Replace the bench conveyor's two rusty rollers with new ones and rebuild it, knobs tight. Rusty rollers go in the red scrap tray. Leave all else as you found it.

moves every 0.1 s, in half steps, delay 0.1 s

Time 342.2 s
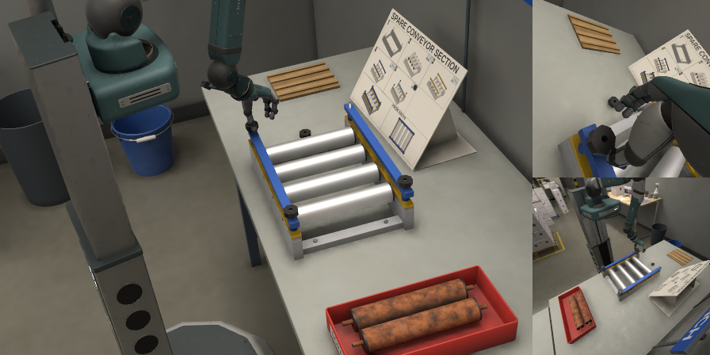C538 R457774667500600500567500574059t504509623i524583625m507583625e455636659

R483500526500492500500t512499501
R497500532500494500500t512503501
R509500533500496500500t510507501
R520498528500500500500t506510501
R529500519500504500500t502512500
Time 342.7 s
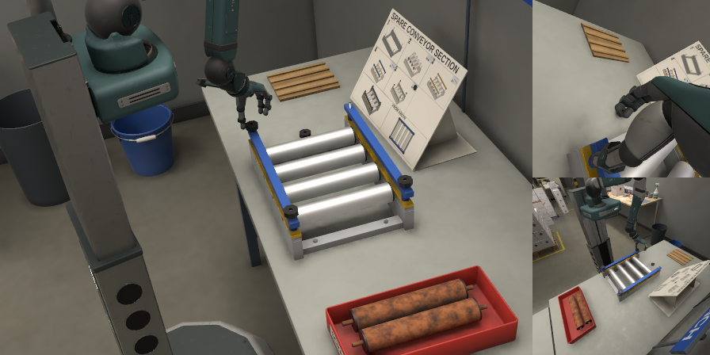C538 R456774673500600500563501578065t522502624i524583625m507583625e451635661

R532500505501506499500t497513500
R533498494501508499500t495512500
R528500483500508500500
R518502472500508500500t490501500
R504500469500506500500t488497500
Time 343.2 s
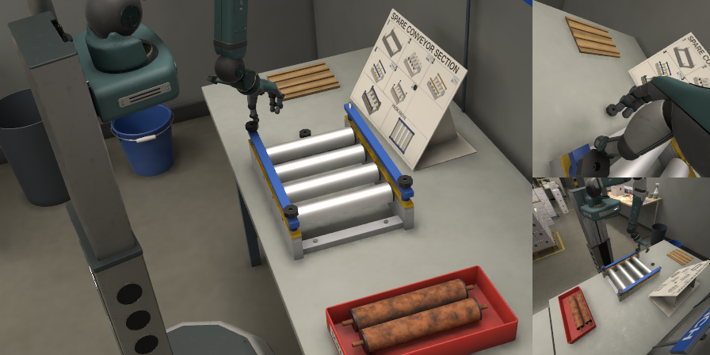C538 R464774671500600501569500572047t523520624i524583625m507583625e456634657

R491502470t487494500
R480502475t489490500
R471502481500498500500t493487500
R466502493500494500500t499485501
R469502505500492500500t504486501
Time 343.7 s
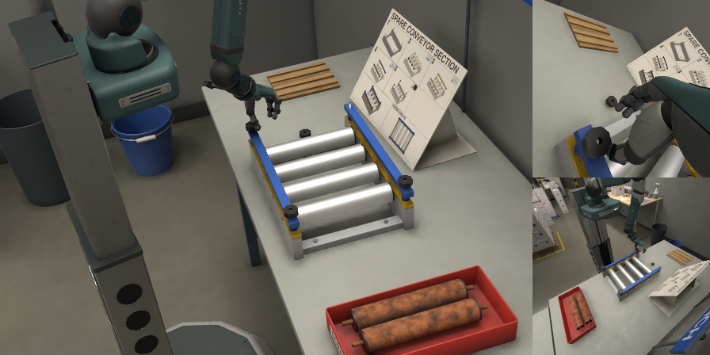C538 R459774666500600500568500573054t504514623i524583625m507583625e456636658

R480500505t507490501
R494500503500498500500t510496501
Rt510500501
Rt508503501
R500500503t506504501
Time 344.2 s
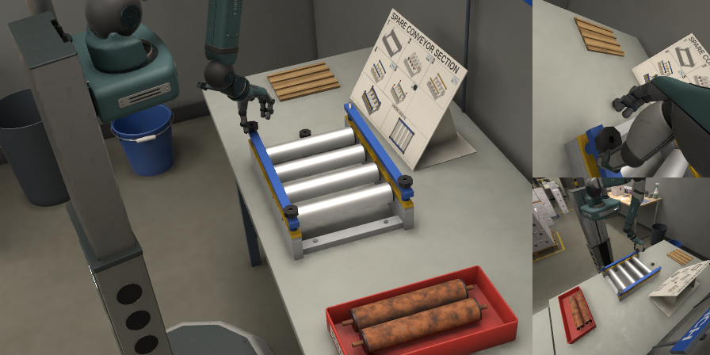C538 R457774667500600500566500575064t515504624i524583625m507583625e454636659

R494500514500496500500t504505500
R491502525500492500500t503506500
R496502531500494500500t502508500
R506500530500496500500t501510500
R519500526500500500500t499511500
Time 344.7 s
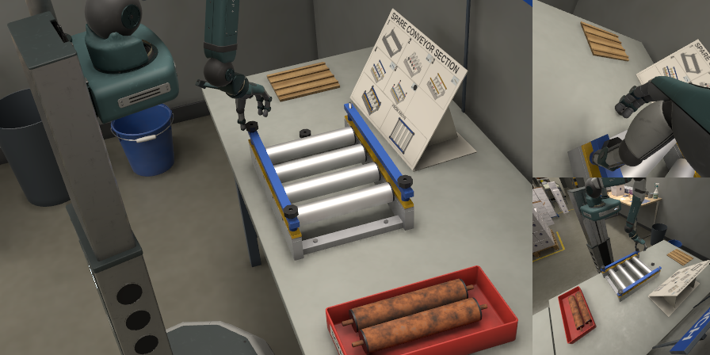C538 R455775673500600500563500578063t520504624i524583625m507583625e451636661

R528500518500504500500t497512500
R532498505500506500500t494511500
R531500493501506499500t491508500
R525502480500508500500t489502500
R515502472500508500500t490498500
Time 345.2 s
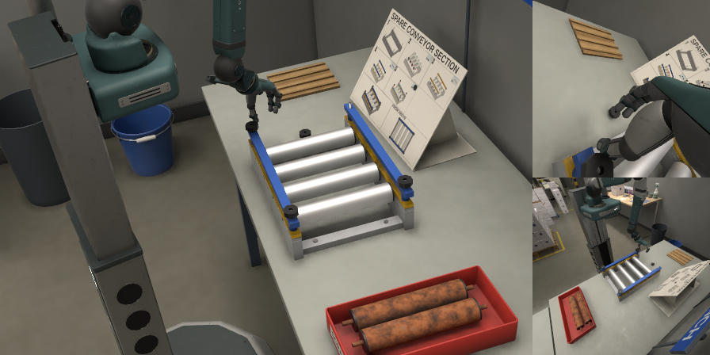C538 R463775673500600500568500574048t518520624i524583625m507583625e455635658

R501500469500506500500t492495500
R490500469500504500500t495492500
R482500475t499491500
R475502482500498500500t502488500
R469502493500494500500t504488500
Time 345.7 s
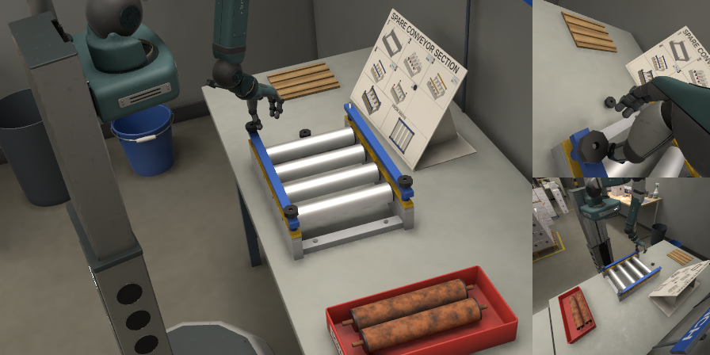C538 R461775667500600501570500572051t506517623i524583625m507583625e457636657

R467502506500490500500t508489501
R472500517500490500500t512494501
R483500526500492500500t513499501
R496500531500494500500t511503501
R507500531500496500500t508506500
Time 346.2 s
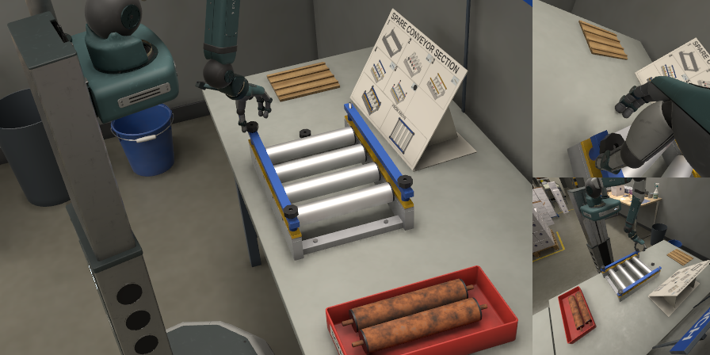C538 R455775671500600500563500577066t517502624i524583625m507583625e452636661

R519500526500500500500t504509500
R526500517500504500500t500511500
R531500504500506500500t497511501
R531500493500508500500t495509501
R526500481500508500500t489506501
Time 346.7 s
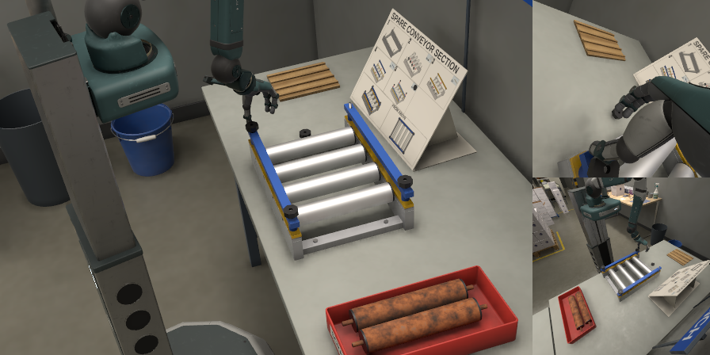C538 R462775674500600500567500575053t527515624i524583625m507583625e454635659

R518500472500508500500t487501500
R503502468500506500500t488496500
R490502469t490492500
R480502475t493489500
R472502482500498500500t497487500
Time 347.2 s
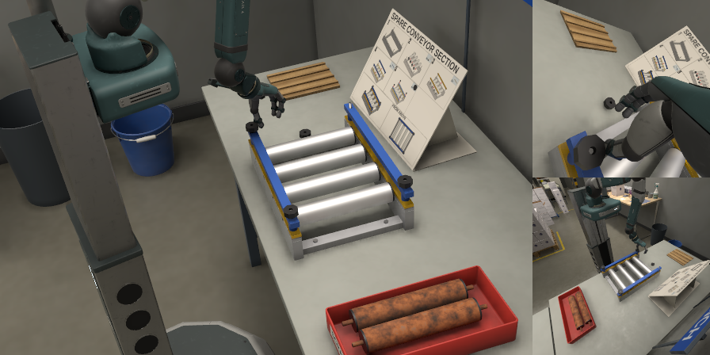C538 R463775668500600500570500571048t509520624i524583625m507583625e457635656

R466502493500494500500t501486500
R467502506500492500500t506488500
R472500517500490500500t510492501
R482500525500490500500t512498501
R496500531t511502501
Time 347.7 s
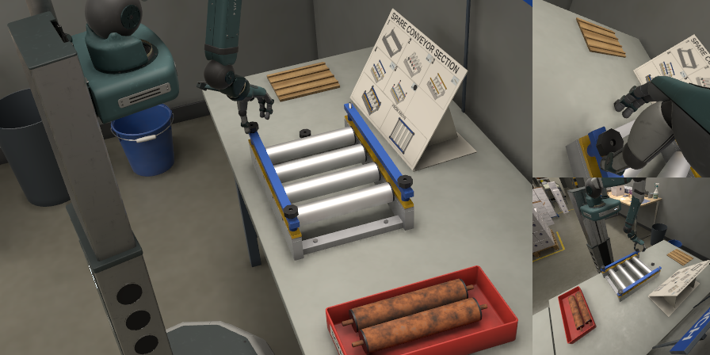C538 R455775670500600500564500577066t511502624i524583625m507583625e453636661

R507500531500496500500t509506501
R519500526500500500500t505508500
R525500518t501511500
R519500512t497512500
Rt495512500
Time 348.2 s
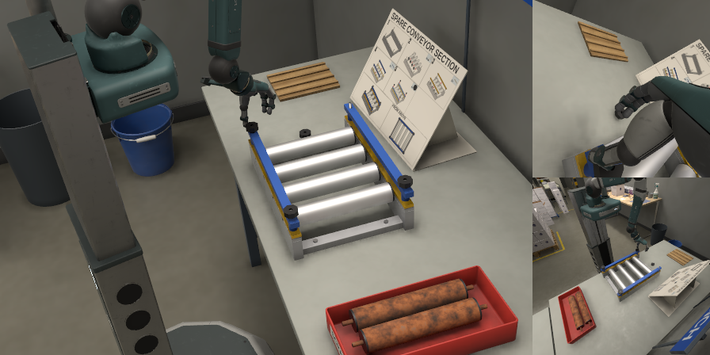C538 R459775675500600500564501577061t526506624i524583625m507583625e452635661

R504500502501500499500t493509500
Rt491505500
R500500500500500500500t490503500
Rt488501500
R497500500t488498500
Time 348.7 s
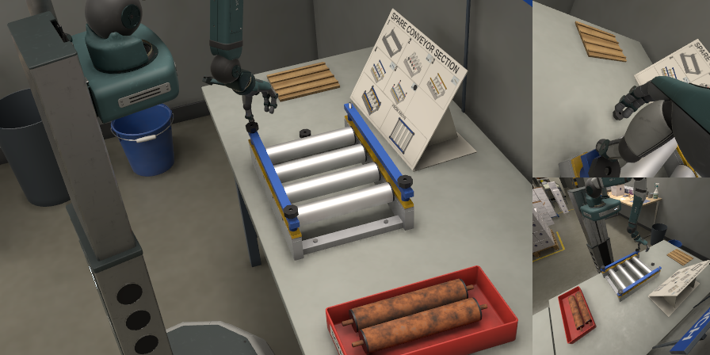C538 R459775675500600500564500576051t520517624i524583625m507583625e452635661

Rt489496500
Rt490494500
R500500497t490493500
R504500496500500500500t490491500
R507502493500502500500t490490500
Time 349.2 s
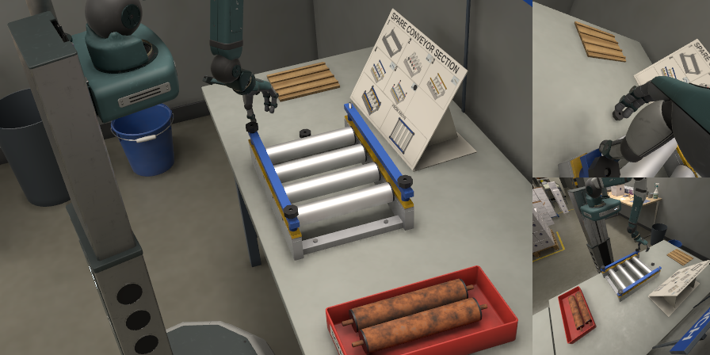C538 R460775675500600500565500576050t517517625i524583625m507583625e453635660

R507502493t490489499
R506502492500502500500t489488499
R506502492t489487498
R505502490499500501500t489487498
R502504487499502501500t489486498
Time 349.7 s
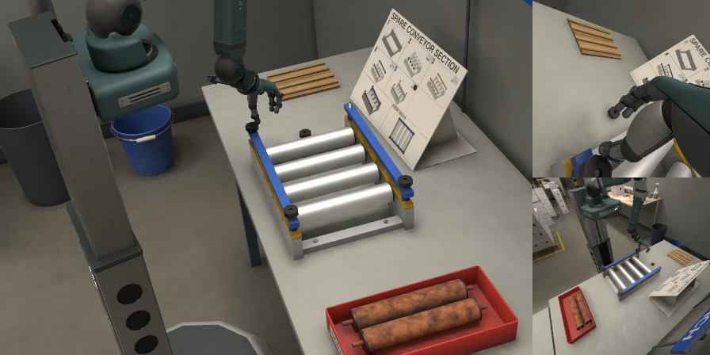C538 R463775674500600500567500574052t514516624i524583625m507583625e454635659

R499504484500502500500t491485498
R501502486t498487499
R501502486500502500500t501487500
R499502484500502500500t504487500
R496502484500502500500t506488500
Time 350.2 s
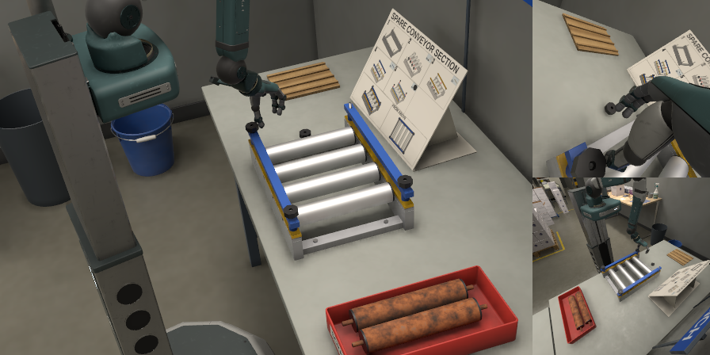C538 R464775671500600500569500573061t505506623i524583625m507583625e456635657

R496500484500502500500t509493500
R495500486t510495501
R493502484500502500500t511495501
R492502483t511495501
R491502484t512494500
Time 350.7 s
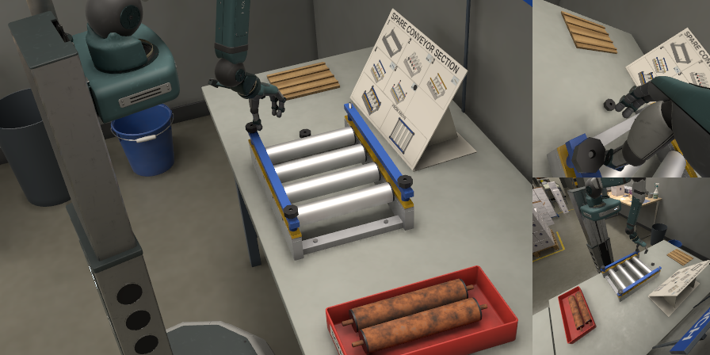C538 R464775669500600500569499572057t510511624i524583625m507583625e457636657

R500500503500500500500t512492500
Rt513490500
Rt514492500
Rt516494500
Rt518495500
Rt519495500
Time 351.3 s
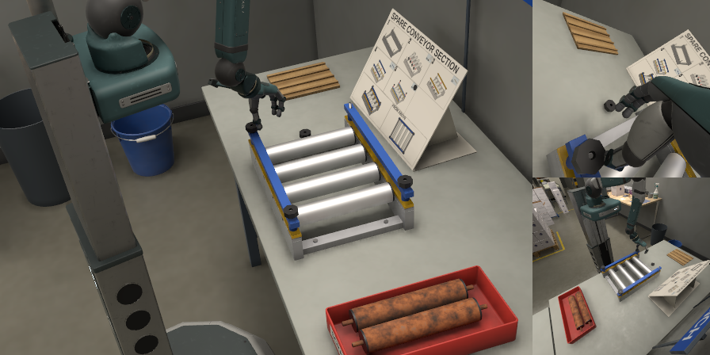C538 R464775670501600500568499573059t508508624i524583625m507583625e456635657

R500496494t521496501
R500490494t522497501
R500480494t523497500
R500470494t524497500
R500470492t524497499
R502484493t514498499
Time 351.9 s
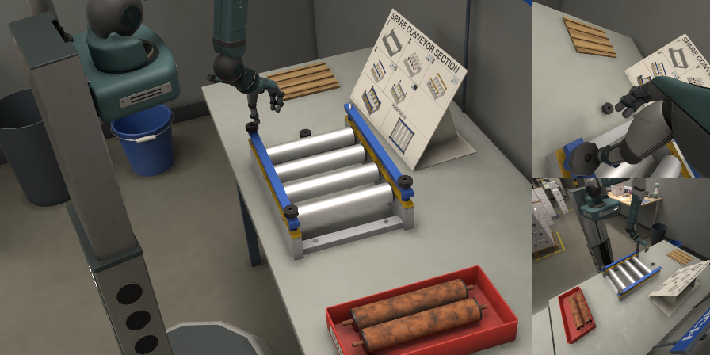C538 R463770670501600501568499573061t528507624i524583625m507583625e455630656

Rt491503500
Rt487503501
R503500497t487503500
Rt493502500
Rt496500500
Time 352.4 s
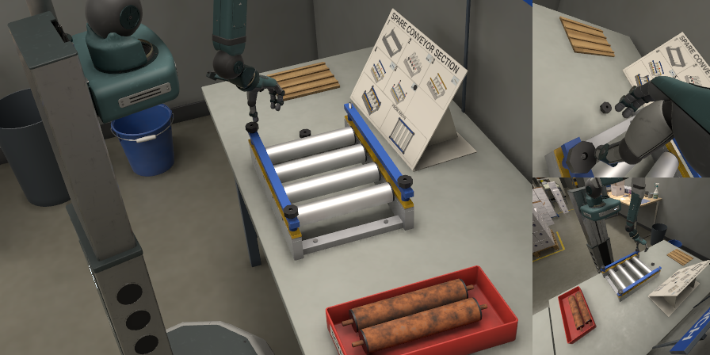C538 R464769669501600500569499572057t517510624i524583625m507583625e456630656

R497500497499496499500t499501500
R493500496497490494500i500499500
R485500495495484491500m499499500
R480502494492478488500m499500500
R476502492491472484500t500505500i499498500m500497500
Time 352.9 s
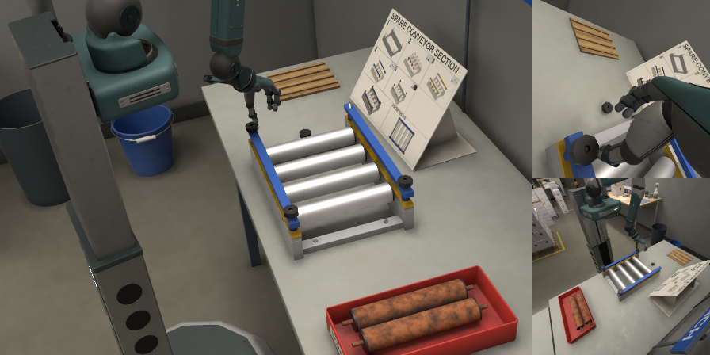C538 R461770668507600497561498580056t516511624i524582625m506582625e455631657

R475502491491470484500t500502500i500498500m500498500
R474504489491470484500t500507500i499496500m500497500
R474504489489470483500t499500500i500499500m500499500
R475502491491472484500
R478502491492476486500t500499500i501500500
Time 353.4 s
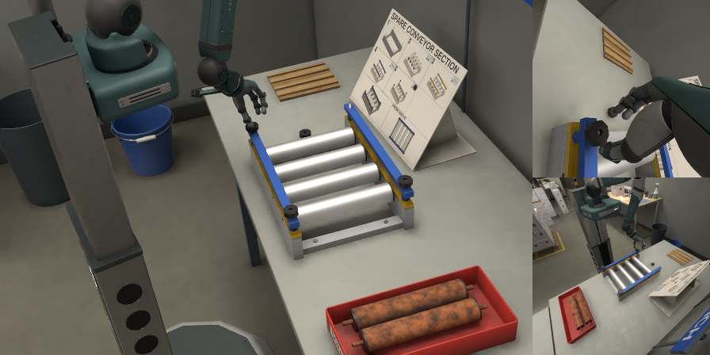C538 R455770665525597492536499593050t515515624i524579625m506580625e452634661

R482508492495480488500i500499500m500499500
R487514495496486493500t500503500i500497500m500497500
R494522497497492497500t500507500i499496500
R499528499t500502500i500498500
R500520500500500500500t500509499i500495499m500495499
